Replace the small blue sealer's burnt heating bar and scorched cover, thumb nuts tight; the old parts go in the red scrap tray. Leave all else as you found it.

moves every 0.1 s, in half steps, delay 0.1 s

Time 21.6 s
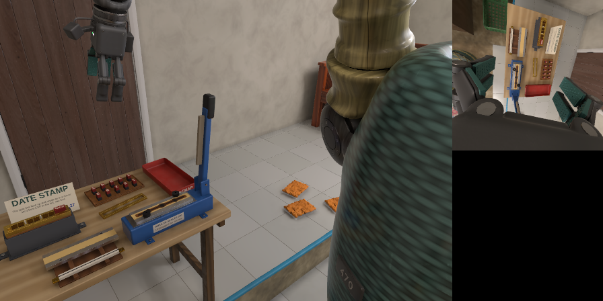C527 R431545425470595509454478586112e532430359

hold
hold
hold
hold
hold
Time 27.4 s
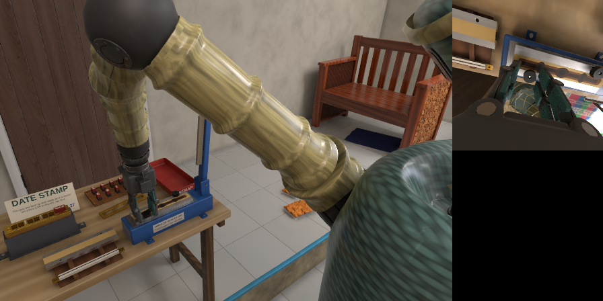C527 R439646440500600500580500559038e472506359

R502502501500500500476
R500506503500498500500
hold
R497502498499490502500
R497502498499458502500
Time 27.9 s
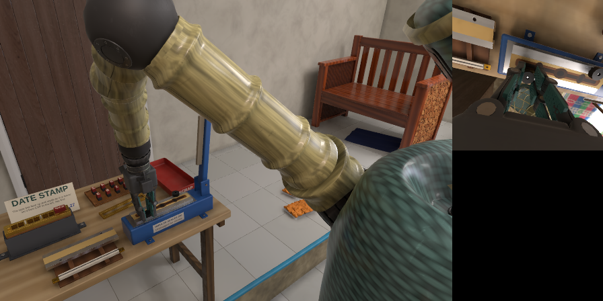C527 R439646441501600500580499560020e472506360

R497502498498424499500
R497504498498402499493
R497504498497392500500
R497504498496388499500
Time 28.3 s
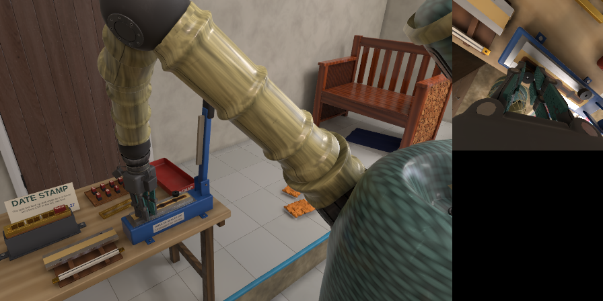C527 R439646441501600501543499590020e476500369

R497504498496388499500
R498504496496388499500
R498504496496390499500
R498506496496390499500
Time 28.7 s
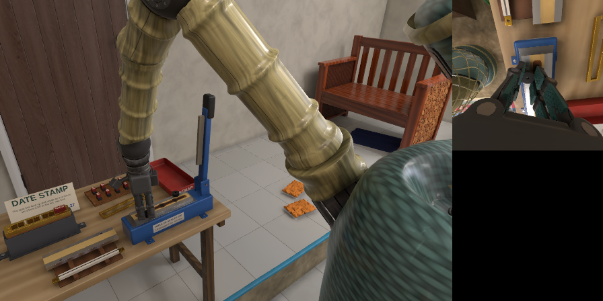C527 R439646441501600501463499593020e484492385

R498506496496388499500e540480602
R498506496496388499500
R498506496494388498500
R498506496494390498500
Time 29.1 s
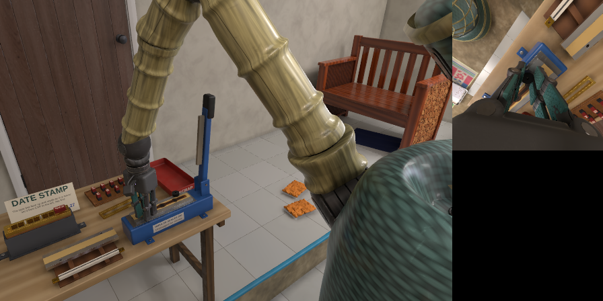C527 R439646441500600502407499536020e491487403

R496506495496388499500
R496506495496388499500
R496508495496388499500e534510593
R496508495496388499500e534514596
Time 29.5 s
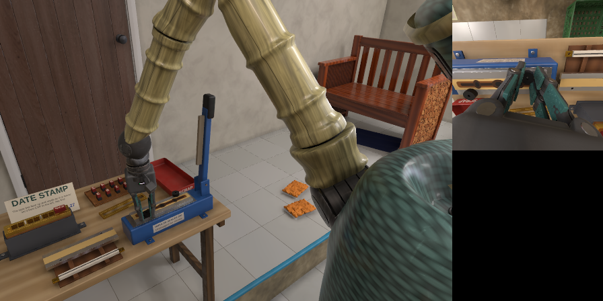C527 R439646441500600501410501457020e498486419

R496508495496388499500e534518596
R496508495496388499500e534524596
R496508495496388499500e537530599
R496508495496388499500e536536600
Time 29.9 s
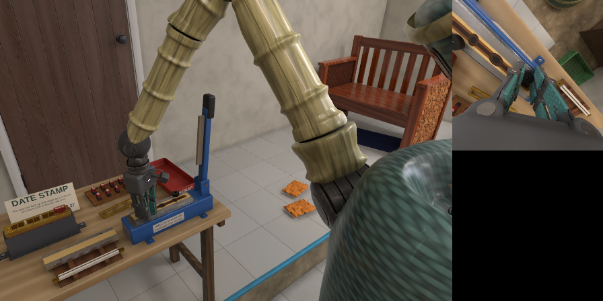C527 R439645441501600501470501405020e506488437

R496510495496388499500e535542602
R497510493496388499500e537548603
R496510492494388501500
R496510492494388498500
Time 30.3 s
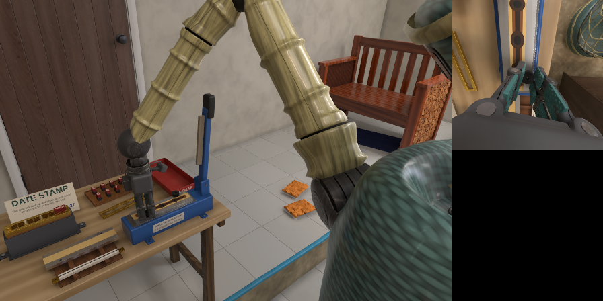C527 R439645441501600502550501413020e514495455

R496510492496390499500e531564594
R496510492494404501500e527556576
R496510492494422501500e509530536
R496510492496454499500e497510508
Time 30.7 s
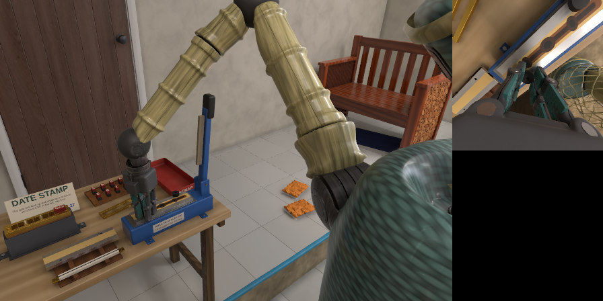C527 R439645442500600502596500473020e520505472

hold
hold
hold
R498500499500500500500
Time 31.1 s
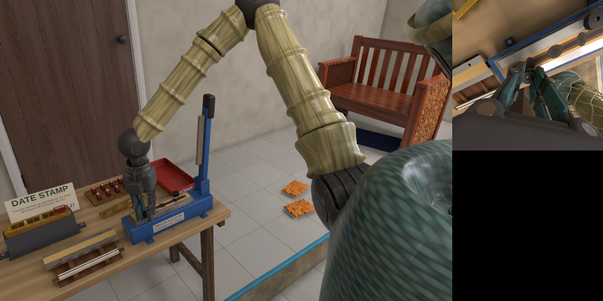C527 R439645442501600501600499493020e520506472

hold
R498500499
hold
R500500500
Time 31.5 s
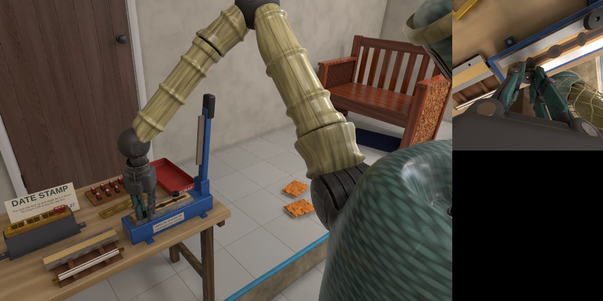C527 R439645441501600501600499493020e521506472

hold
hold
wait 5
R498504496499502502512
R496508495499510502500
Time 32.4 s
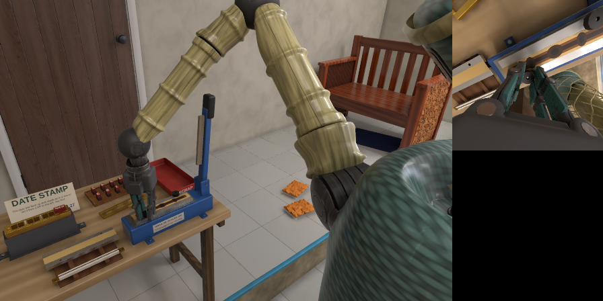C527 R439645442501600501600499493020e521505472

R496508495499542502500
R500502497499578502500
R501502498500600500500e469456431
R502502501501610498500
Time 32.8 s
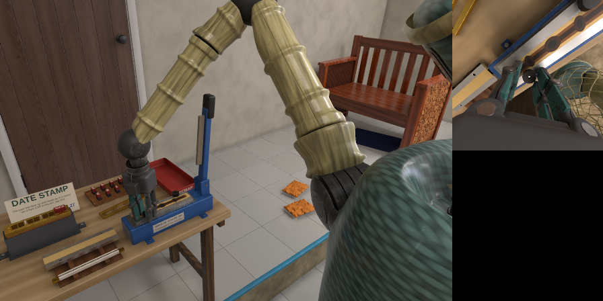C527 R439646441499600500593500464032e518501466

R500502503503612500500e462458413
R502502501503612500500
R503500502503612500500
R502500501500610500500
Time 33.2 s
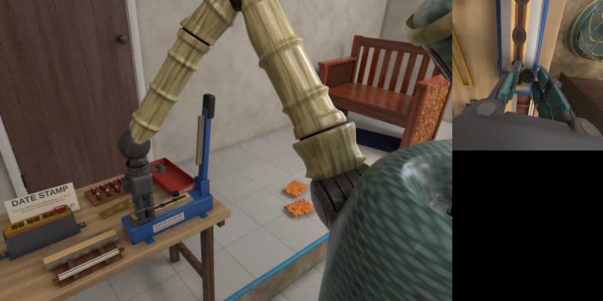C527 R439646441500600500537500407032e510493449

R500500500500610500500
R502500501502612501500
R502500501503610500500
R501500498501608498500e467494427
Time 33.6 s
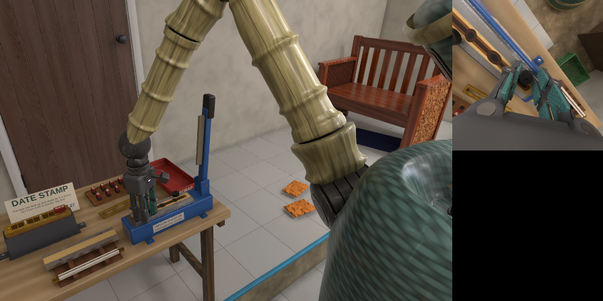C527 R439646441500600500456500410032e502487430

R500500500502610501500
R500498500502610501500
R500498500502610501500
R500498500502610501500
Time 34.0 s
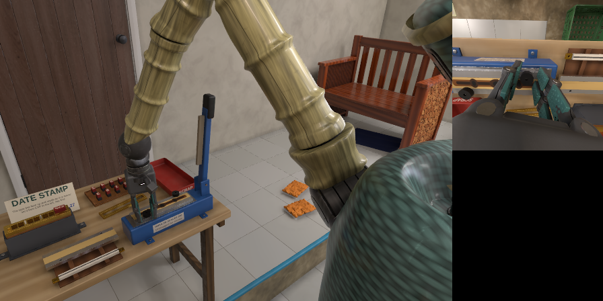C527 R439646441500600500404500471032e495486413

R500500500502610501500e467510427
R500498500502612501500
R501498498502610501500
R501498498502608501500
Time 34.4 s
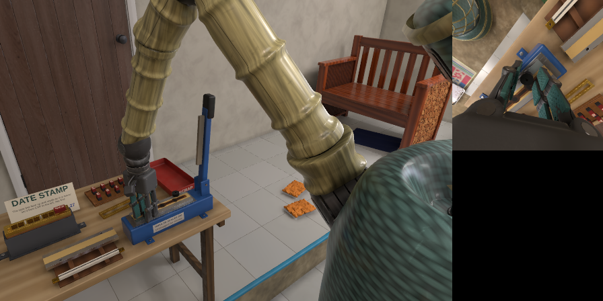C527 R439646441500600500414500552032e488489396

R501498498502608501500
R500500500502610501500e462534419
R500500500502610501500
R500500500502608501500
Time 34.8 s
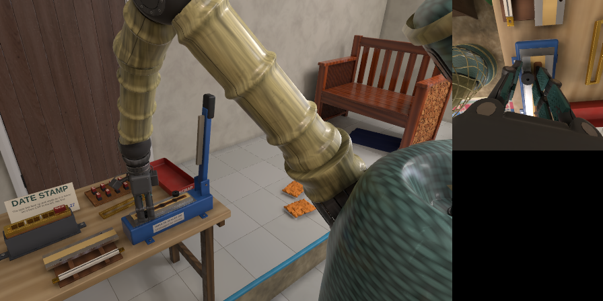C527 R439646441500600500480500598032e480495378

R500498500502596501500
R500498497502576501500
R501500498500544500500
hold
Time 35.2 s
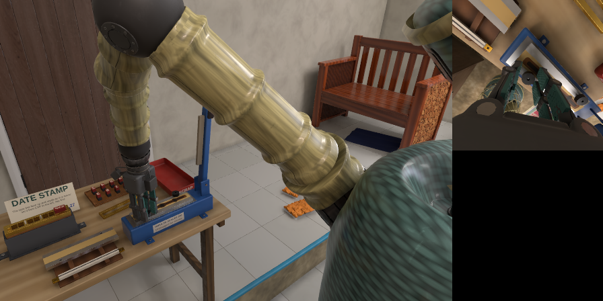C527 R439646441500600500548500588032e473504363

hold
hold
R500498500500498500482
R500498500500490500500
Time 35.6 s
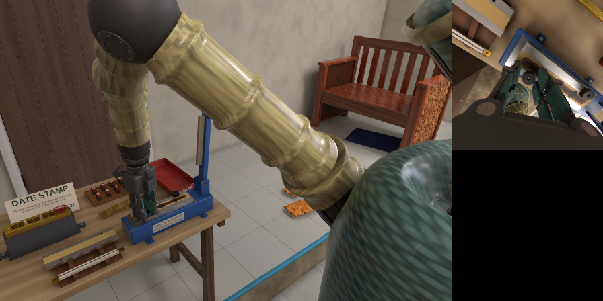C527 R439647441500600500554500584032e473505362

R502500501500456500500
R500500497500420500500
R498500496498400499500
R500500497497390498500
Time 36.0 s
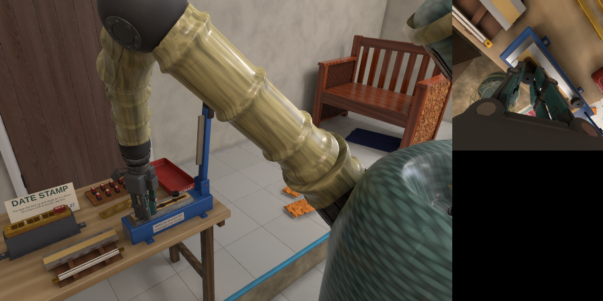C527 R439646441500600501526499597021e475501368

R500500497496388499490
R500502500496388499500
R500502500496388499500
R498502499496388499500
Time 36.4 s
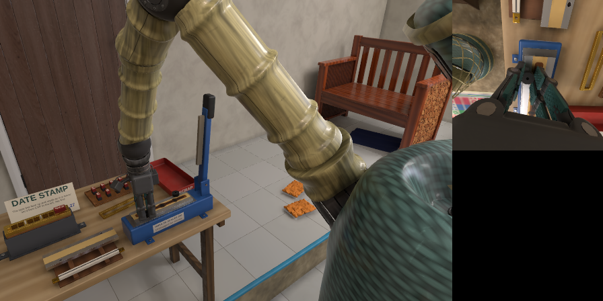C527 R439646441500600501448500585021e483492384

R498502499496386499500e540478595
R498502499498388499500
R498502499498388499500
R498504499497388498500e538494591
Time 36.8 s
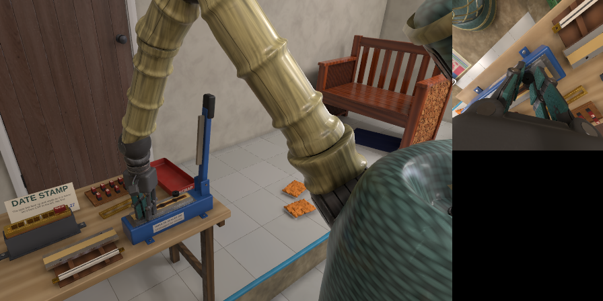C527 R439646441500600501402500519021e491487402

R498504499497388498500
R500504500496388499500
R498504499497390500500
R498504499497388500500
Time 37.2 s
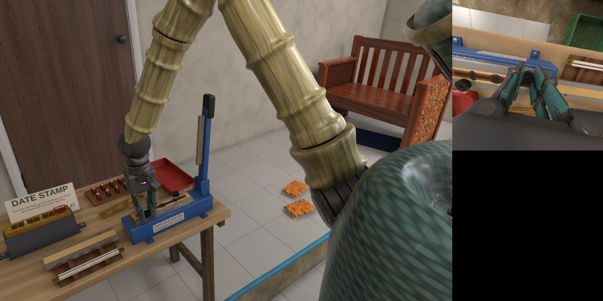C527 R439646441500600500420501440020e498486419

R498502499497388498500
R498502499497388498500
R500502500496388499500e541524601
R500502500496388499500
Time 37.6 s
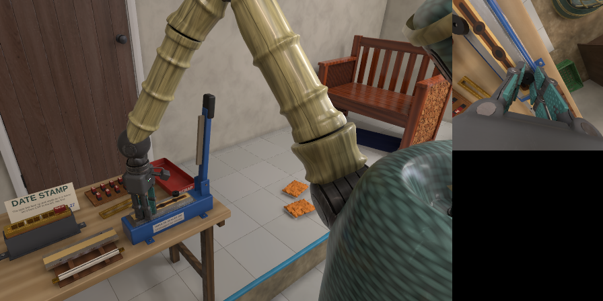C527 R439646441501600501490501401020e505488435

R500502500496388499500e544538603
R498500499496388499500
R498500499496388499500e542550602
R498500499497392500500e539554597
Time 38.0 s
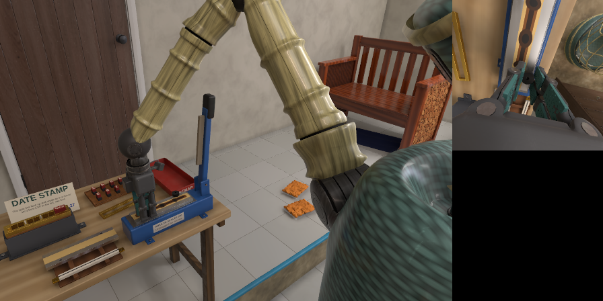C527 R439645441500600501567500426020e514495455

R498500499498404499500
R498500499498422499500e521536552
R498500499498454499500e511518523
hold
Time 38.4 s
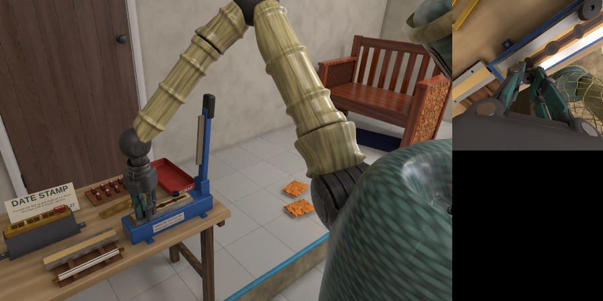C527 R439645442500600501599500486020e520504470

hold
hold
R498496499e496492492
R498494499e496486485
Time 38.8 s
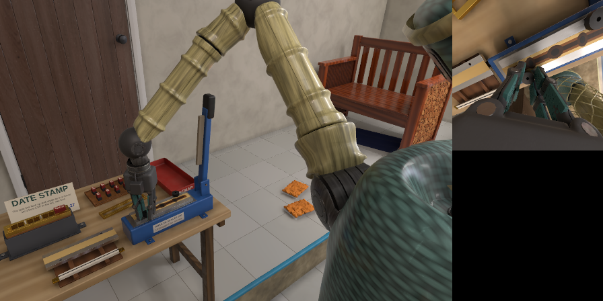C527 R439645442500600500600500494020e521505471

Re498488486
R498494499500500500500
hold
hold
R498500496500504500512
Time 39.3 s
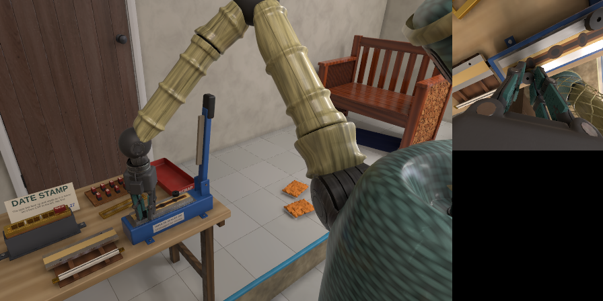C527 R439645442500600500600500494020e520503469

R496506495500512500500
R498506496500544500500
R500502497500578500500
R501500498502600501500
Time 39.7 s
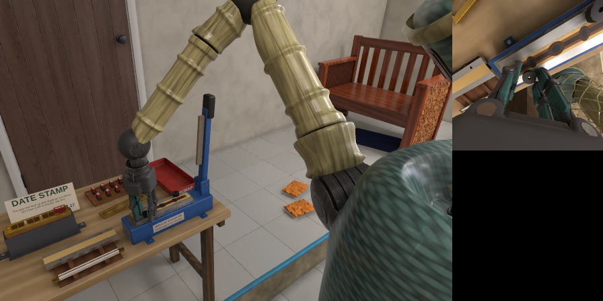C527 R439646441500600500598500480032e517501466

R502500501503608500500
R502500501503610500500e464464417
R502500501502612501500
R502500501502610501500
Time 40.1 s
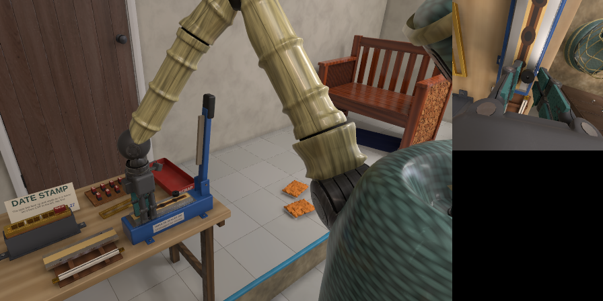C527 R439646441500600500555500417032e510492448

R500498500500610500500
R500498497500610500500
R500498500502610501500
R500498500502608501500
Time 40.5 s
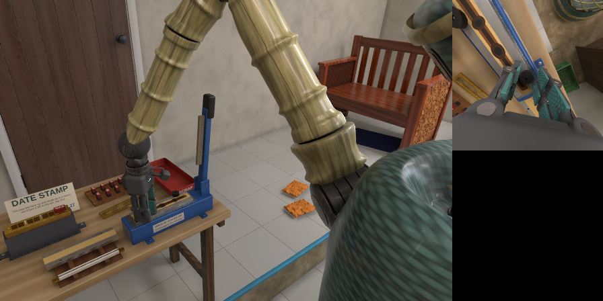C527 R439646441500600500475500403032e502488430

R500498500502610501500
R502498501502610501500
R500498500502610501500
R501498498502608501500e468506428
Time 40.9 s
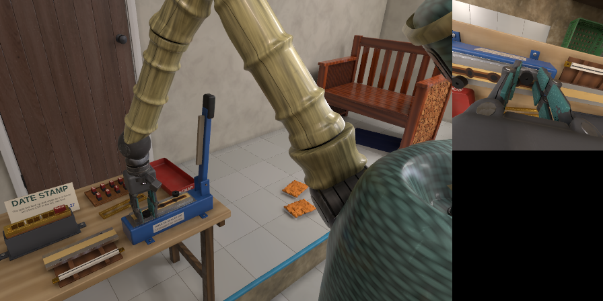C527 R439646441500600500412500453032e495486413

R501498498502610501500
R500498500502610501500
R501500498502608501500
R501500498502610501500
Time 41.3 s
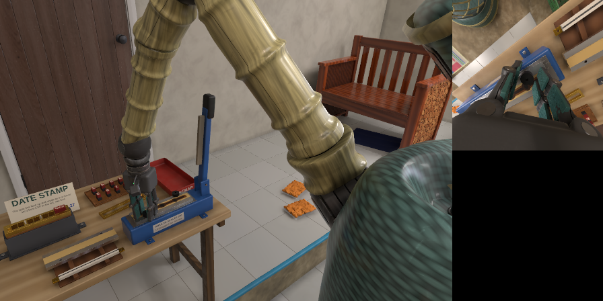C527 R439646441500600500405500532032e488489396

R500498500502610501500e464530420
R500498500502608501500
R500498500502610501500
R501498498502610501500
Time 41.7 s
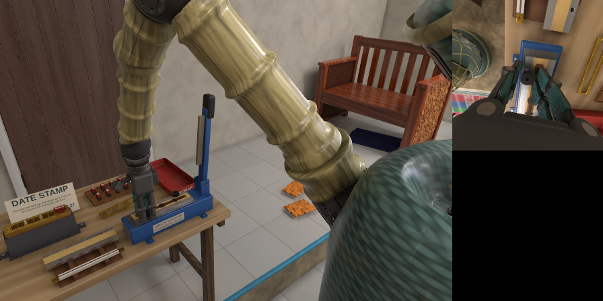C527 R439646441500600500460500592032e480495378

R500500497502608501500
R501500498502594501500
R500500500502576501500
R500498500500544500500
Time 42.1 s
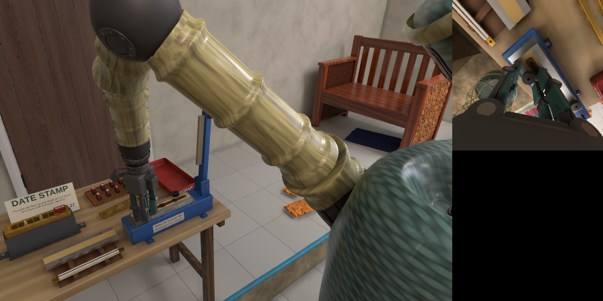C527 R439646441500600500536500593032e473505361

R500498500500514500500
R502500501
hold
R501500498500498500482
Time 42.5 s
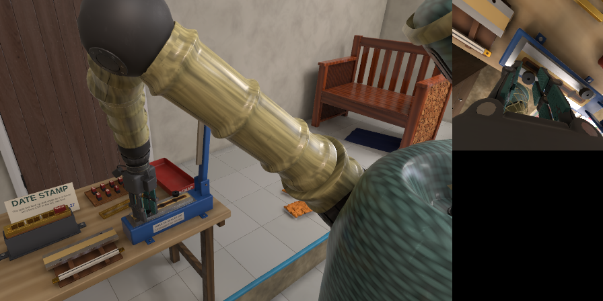C527 R439646441500600500554500584032e471508358

hold
R500500500500490500500
R498500499498456499500
R498500499498422499500
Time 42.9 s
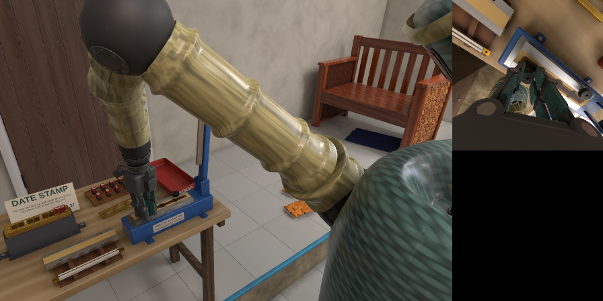C527 R439646441500600500551500586021e471507358

R498500499497400500491
R498500499497390500500
R498500499498388499500
R498502499497388498500
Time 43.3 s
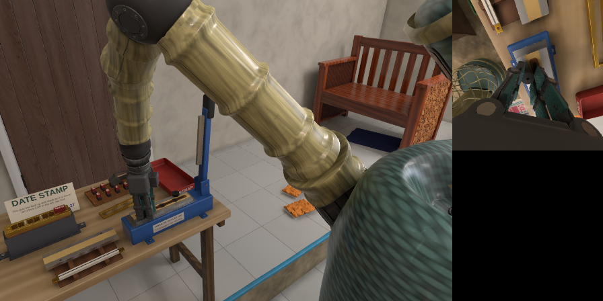C527 R439646441500600501486499599021e477498371

R498502499496388499500
R500502500496388499500
R500502500496390499500
R500502500496388499500
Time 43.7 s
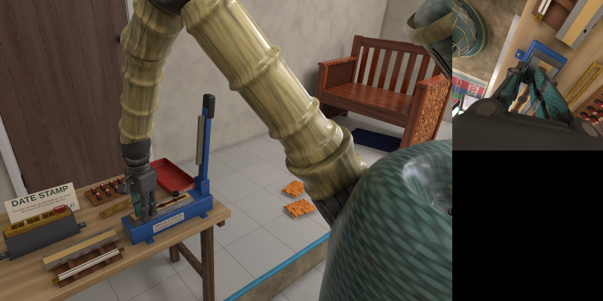C527 R439646441500600501417500556020e485490389

R500502500496388499500
R500504500497388498500
R500504500497390498500
R500504500497390498500
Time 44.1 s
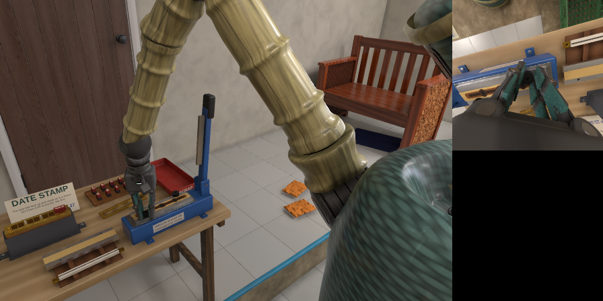C527 R439646441500600501403500477020e493486406

R500504500497390498500
R500504500497390498500e534506586
R500504500498388499500
R500502500498390499500
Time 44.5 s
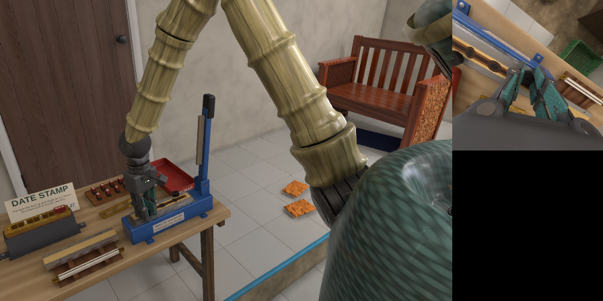C527 R439645441500600500451500413020e500486423

R500502500498390499500
R500502500497388498500e540524598
R500502500497388498500
R500502500496390499500
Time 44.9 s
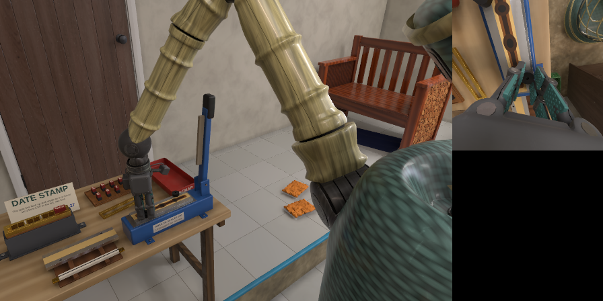C527 R439645441500600501532501405020e508489440

R500500500496390499500e544542603
R500500500497392500500
R500500500498404499500e537548589
R500500500498424499500
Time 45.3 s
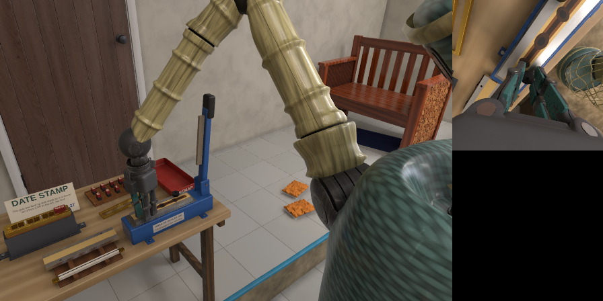C527 R439645441500600501591501459020e516497459

R500500500498456499500
R498500499498484499500
hold
hold
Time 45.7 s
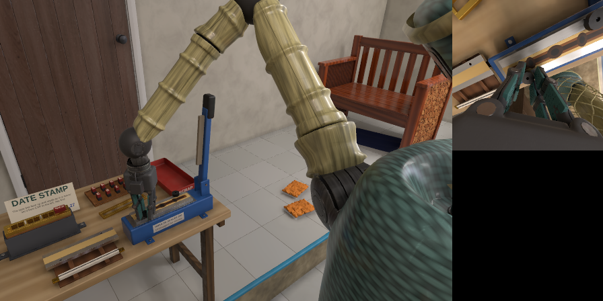C527 R439645442500600501600501494020e520502468

R500498500
R500494500
R498494499
hold
R500494500
hold
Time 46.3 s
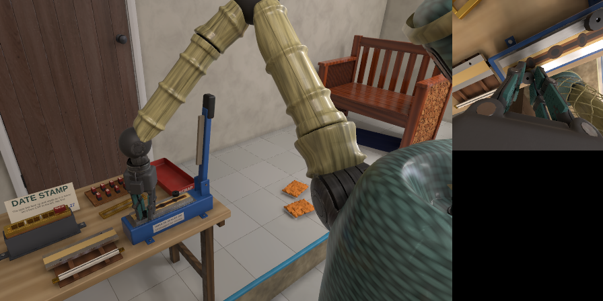C527 R439645442500600501600500494020e520502468

hold
R498500496498504499512
R497506493498512499500
R497508493500544500500
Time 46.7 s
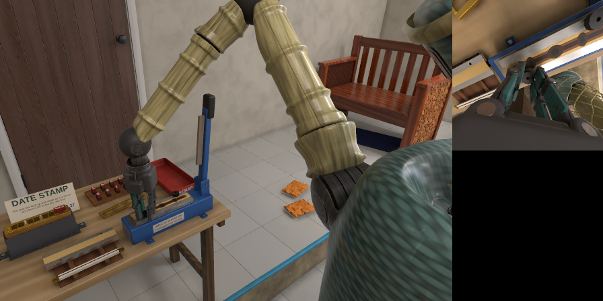C527 R439645441500600500600500493028e520502468

R498504499502580501500
R503500500502602501500
R503500500500608500500e467462419
R502498501500610500500
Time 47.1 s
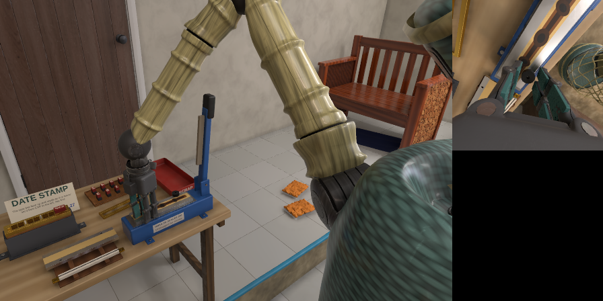C527 R439646441499600500578501438032e513496456

R500498503500612500500
R500498500503610500500
R501498498503610500500e464480420
R500498500502610501500
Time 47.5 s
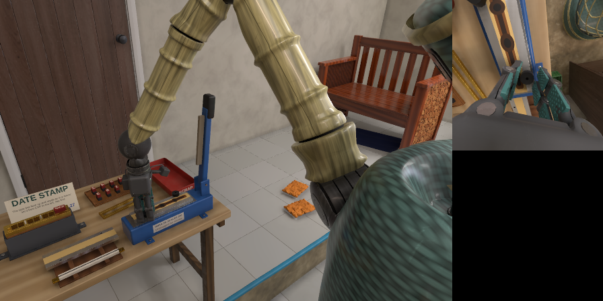C527 R439646441500600500507500400032e506489438

R502498501502610501500
R500498500502610501500
R500498497502608501500
R501498498502610501500
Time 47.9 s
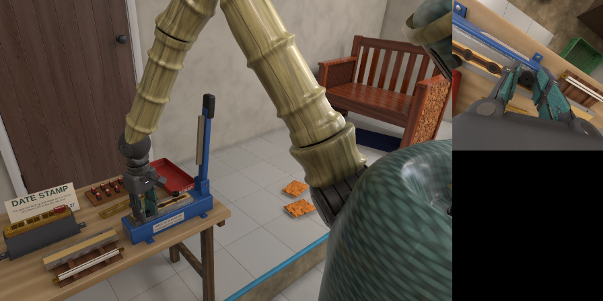C527 R439646441500600500431500428032e499486421

R502498501502610501500
R500498500502608501500
R498498499502608501500
R500498500502610501500e468514428
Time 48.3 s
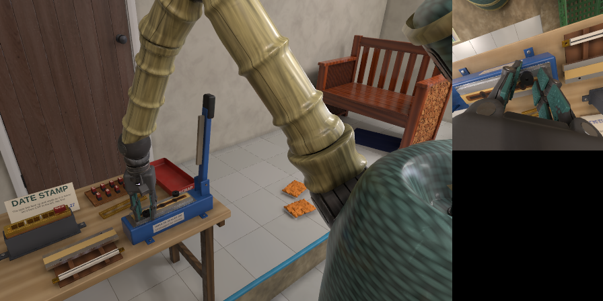C527 R439646441500600500400500501032e492487404

R501500498502610501500
R501500498500610503500
R500498500502610501500
R500498500502610501500
